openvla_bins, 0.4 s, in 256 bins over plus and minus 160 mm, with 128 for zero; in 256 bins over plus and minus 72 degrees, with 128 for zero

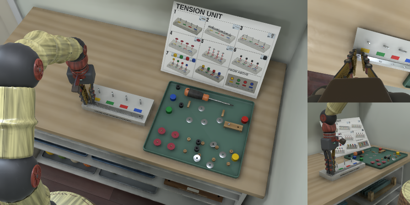R -258 -19 1352, 2 56 83, 100 2 -4, 15. Camera 1153, -3 -56 -83

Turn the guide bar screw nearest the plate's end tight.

124 129 128 126 80 59 28
